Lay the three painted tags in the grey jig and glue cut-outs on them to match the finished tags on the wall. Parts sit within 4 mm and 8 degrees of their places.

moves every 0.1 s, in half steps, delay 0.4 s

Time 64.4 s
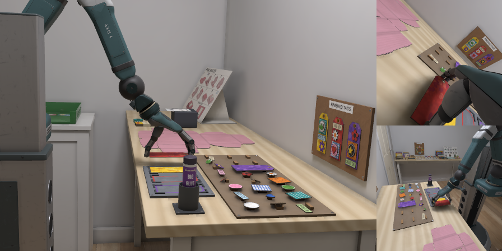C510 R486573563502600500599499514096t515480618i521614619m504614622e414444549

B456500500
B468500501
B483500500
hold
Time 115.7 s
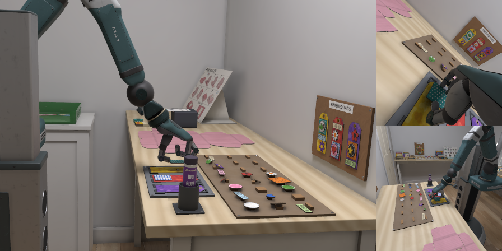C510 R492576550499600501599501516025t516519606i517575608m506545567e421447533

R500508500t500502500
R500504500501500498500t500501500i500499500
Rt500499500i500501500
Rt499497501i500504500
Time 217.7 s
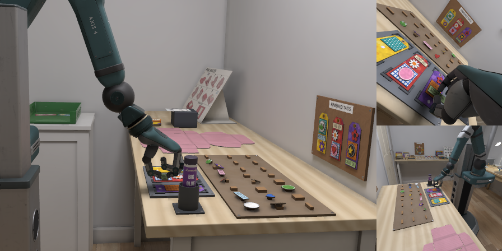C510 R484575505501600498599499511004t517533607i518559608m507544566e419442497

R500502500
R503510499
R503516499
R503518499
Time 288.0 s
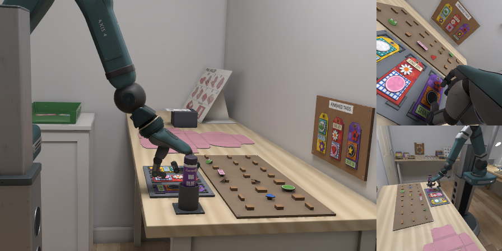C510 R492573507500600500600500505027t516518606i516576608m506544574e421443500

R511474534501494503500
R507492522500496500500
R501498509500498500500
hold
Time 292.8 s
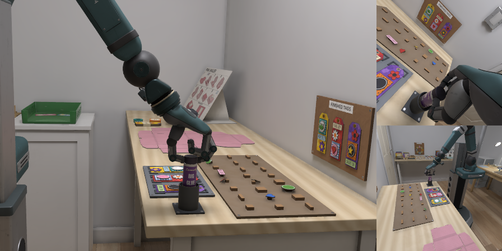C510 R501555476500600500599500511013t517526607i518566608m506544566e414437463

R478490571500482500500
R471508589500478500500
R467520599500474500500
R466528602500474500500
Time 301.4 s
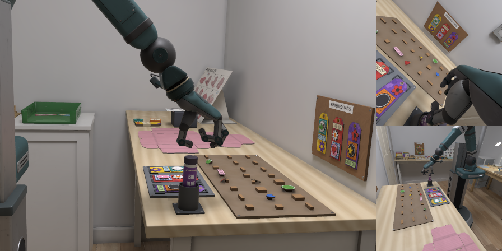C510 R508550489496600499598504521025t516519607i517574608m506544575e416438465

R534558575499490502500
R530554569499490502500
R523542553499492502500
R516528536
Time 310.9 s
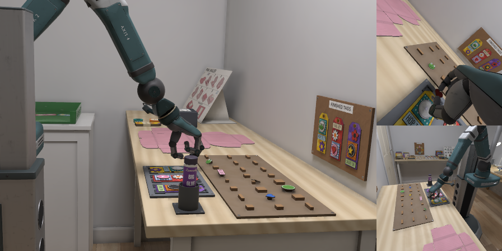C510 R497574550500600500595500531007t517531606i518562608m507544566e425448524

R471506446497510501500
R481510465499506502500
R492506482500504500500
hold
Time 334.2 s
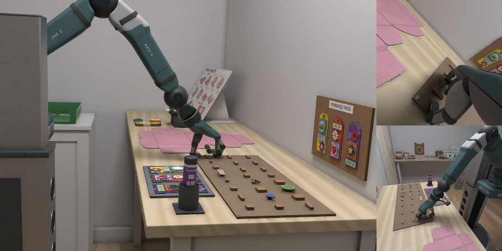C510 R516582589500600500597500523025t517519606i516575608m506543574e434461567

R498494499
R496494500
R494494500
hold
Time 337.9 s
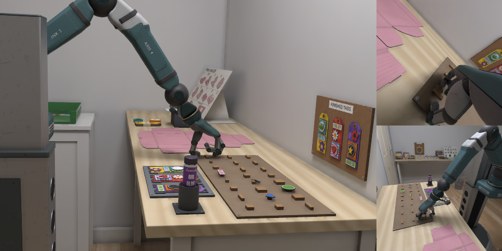C510 R515580590498600500597502523025t517519607i516576608m506543574e433460567

hold
Ri500496499
R496502500
R494500500
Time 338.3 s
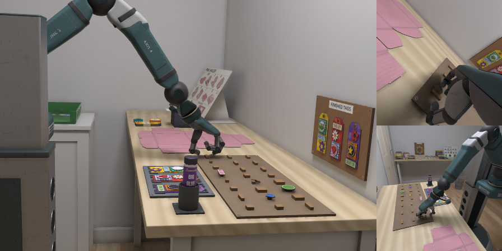C510 R515579590498600500597502523025t517519607i516575608m506543574e432459566

R492498499
R492498499
R492498499i500497500
R492500499
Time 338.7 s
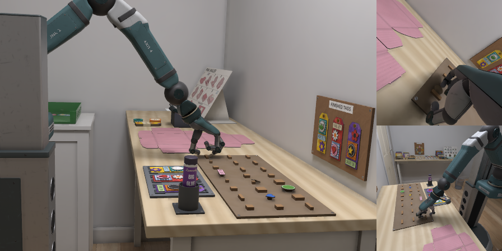C510 R515579590498600500597502523025t517519607i516574607m506543574e432459566

R490500498i500498501
R490500498i500499501
R490502498
R492502499i499502502
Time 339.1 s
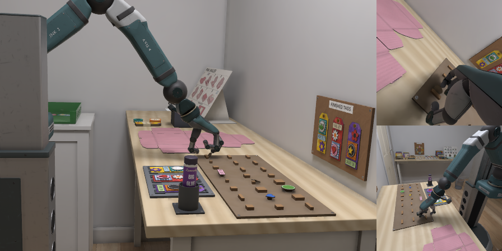C510 R514578590499600500597501523024t517519607i517573606m506543574e431458566

R494502500
R496502499i499503502
Ri499503501
Ri499503501
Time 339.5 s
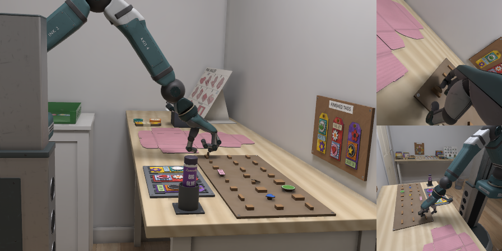C510 R512577589499600500597501523023t517519607i517571607m506543574e430457566

Ri499503501
hold
hold
Ri499502501
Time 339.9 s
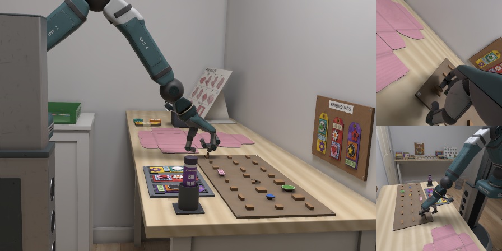C510 R512577589499600500597501523024t517519607i517573607m506543574e429457566

hold
hold
R496504499
R494502498
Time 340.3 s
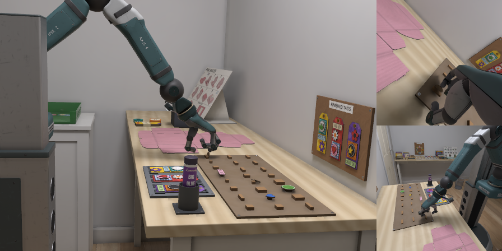C510 R512577589499600500597501523025t517519607i516574607m506543574e429457566

R494502498
R494504498i500500501
R493504497
R492506499
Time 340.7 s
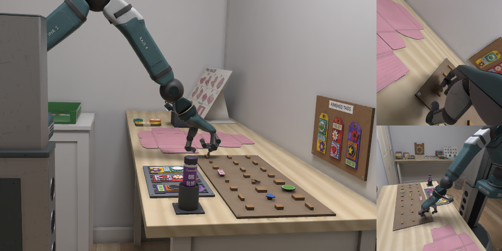C510 R511577589499600500597501523025t517519607i516575607m506543574e429456566

hold
R500500500i500499500
Ri500499499
hold
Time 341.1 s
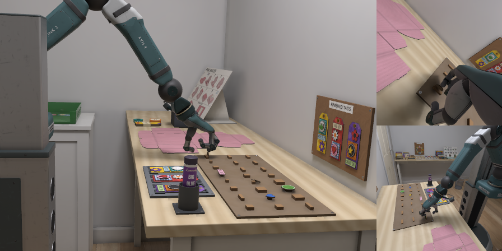C510 R510577589498600500597502523025t517519607i516575608m506543574e429456566

hold
R500494500
R498486499t499495502i499506503
R490476492t499492506i499508506
R480470480499502502500
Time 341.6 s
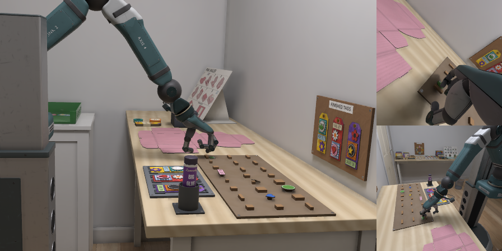C510 R510577589498600500597502523025t517519607i516574608m506543574e429456566

R463478456499508504500
R446492435499512504500t499499501
R433500421499514504500
R429502416498516506500
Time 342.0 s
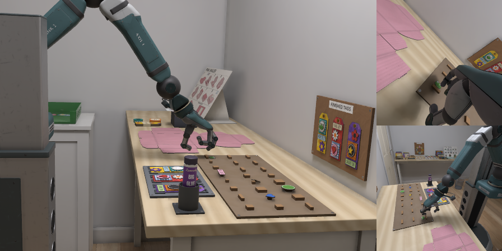C510 R508574588498600500597502522033t516514610i515581612m506543574e427454565

R428502413500518506500
R430502414500520506500
R433500417500518506500
R439502424498518506500
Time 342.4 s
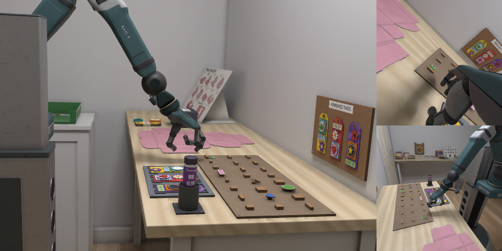C510 R496572573495600500599505514036t515511612i515583613m506543574e419448560

R455510443498514506500
R474516462499508504500
R490512481499504502500
R497504492
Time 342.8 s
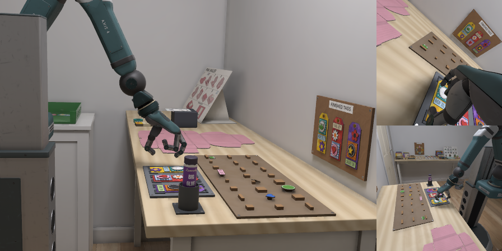C510 R481572556492600501600508499036t515511612i515582613m506543574e411442553

hold
hold
R501510498
R501518496
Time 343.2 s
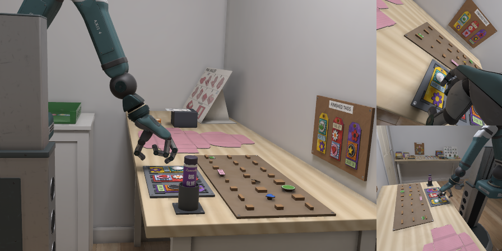C510 R476574550490599501599510494036t515511612i515582613m506543574e410442550

R501518498
R502514501
R500510500
R500506500
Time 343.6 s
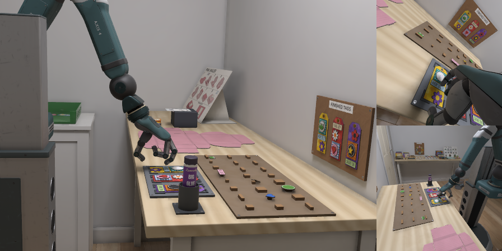C510 R475576549490599501599511494036t515511612i515582613m506543574e411442550

R499504502
R498502506
R497502507499498502500
R497504507
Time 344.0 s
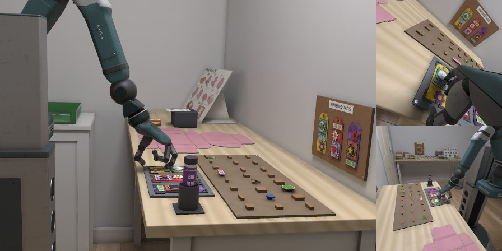C510 R476578549490599501599510494036t515511612i515582613m506543574e414444549

hold
hold
hold
hold
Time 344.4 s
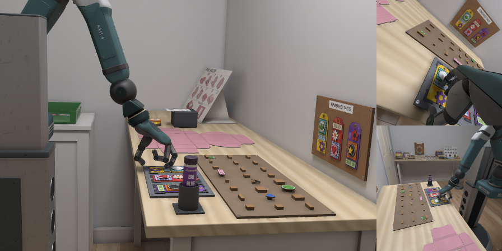C510 R476578550490599501599510494036t515511612i515582613m506543574e414444550

hold
Ri499502501
hold
hold
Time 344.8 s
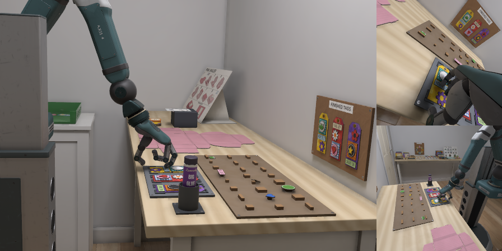C510 R476578550490599501599510495036t515511612i515582613m506543574e414444550

hold
Ri500502502
R497504501
R499506502499498502500
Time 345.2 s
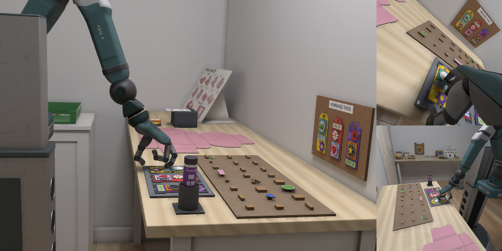C510 R476578551490599501599510495036t515512612i515582613m506543574e414444550

R499506504
R498506506
hold
R497506503i501502501
hold
Ri501502501
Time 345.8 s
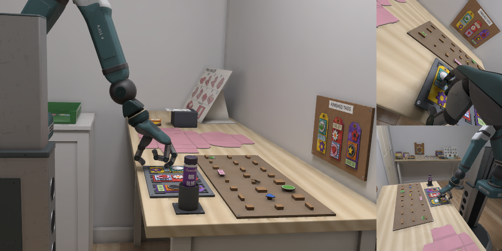C510 R476578551490600500599510495036t515512612i515582614m506543574e414444550

hold
R499500502
R499492502t500501498i501499497
R500478500t501505494i501495494
R501460498500500500500i500494494
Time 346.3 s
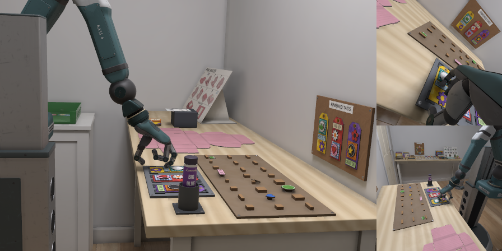C510 R475578551490600501599510495036t515512612i515583613m506543574e414443550

R509442493501502498500t501504496i500495497
R519428484500504496500t500501500i500499500
R526420476500506496500t500504499i500496499m500500499
R531420469500508496500t500501500i500499500m500500501
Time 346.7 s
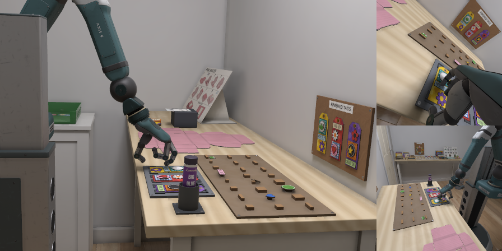C510 R475576551489599500599511496034t515513610i516581611m506543574e411442550

R538432463498508493500m500500501
R544452457499508491500
R541474460499508491500
R534490466498506493500
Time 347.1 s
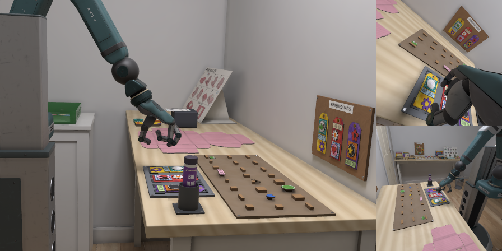C510 R479561548492600501599508493027t516518607i516577608m506543574e399437550

R520498480500504496500
hold
hold
R499500497
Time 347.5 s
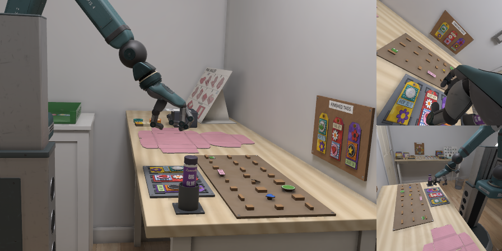C510 R488550540498600500599502486026t516518607i516576608m506543575e396436549

hold
R500500500
B498500500
B491500500
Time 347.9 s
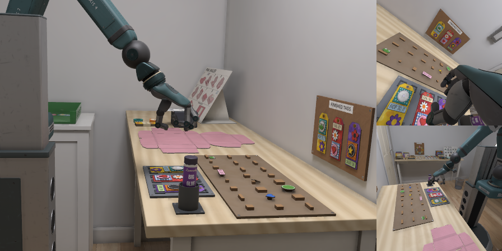C510 R491550538500600500599500485026t516518607i516576608m506543575e398437548

B479500500
B466500500
B455500500
B446500499
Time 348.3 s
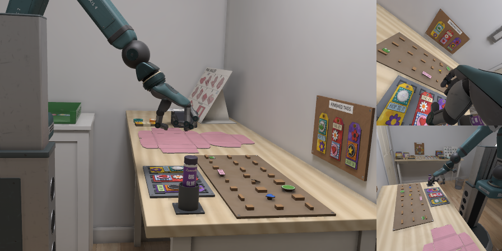C510 R491550537500600500599500485026t516518607i516576608m506543575e398437548

B440500499
B438500499
B438500500
B442500500
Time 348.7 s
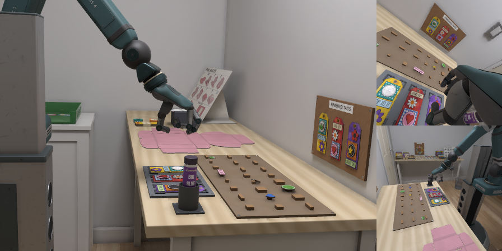C510 R493550524500600500599500485026t516518607i516576608m506543575e400437535

B449500500
B458500499
B468500499
B481500500
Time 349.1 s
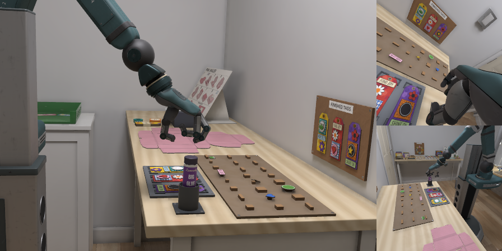C510 R497550497500600500599500484026t516518607i516576608m506543575e404437508

hold
hold
hold
hold
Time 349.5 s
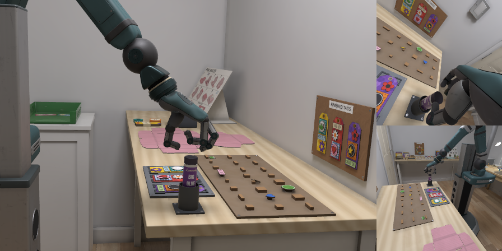C510 R500550478500600500599500484026t516518607i516576608m506543575e407437489

hold
hold
hold
hold
